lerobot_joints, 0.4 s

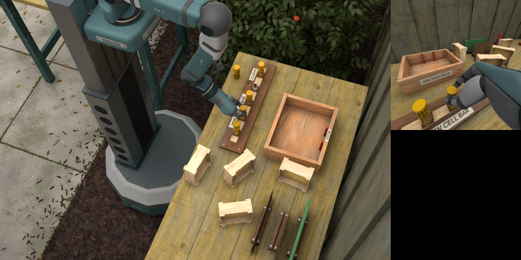R joints 7 81 123 -76 54, 475 -12 91, 47 44 -77, 68 -73 0, 11, tips 15 28 125, 15 64 125, 7 44 67. Torso joints 940. Camera 800 -906 1662, -25 42 -87, 92 39 -8
{"j1.pos": 6.7, "j2.pos": 80.6, "j3.pos": 123.0, "j4.pos": -75.7, "j5.pos": 54.1, "grip.pos": 11, "thumb_x.pos": 15.0, "thumb_y.pos": 27.7, "thumb_z.pos": 124.8, "index_x.pos": 15.2, "index_y.pos": 63.5, "index_z.pos": 125.5, "middle_x.pos": 6.5, "middle_y.pos": 43.8, "middle_z.pos": 66.8, "t1.pos": 939.6}

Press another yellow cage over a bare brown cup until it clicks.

{"j1.pos": 6.7, "j2.pos": 77.4, "j3.pos": 126.0, "j4.pos": -75.5, "j5.pos": 54.1, "grip.pos": 22, "thumb_x.pos": 14.9, "thumb_y.pos": 21.7, "thumb_z.pos": 124.9, "index_x.pos": 15.3, "index_y.pos": 70.5, "index_z.pos": 125.5, "middle_x.pos": 6.6, "middle_y.pos": 43.3, "middle_z.pos": 70.2, "t1.pos": 939.6}
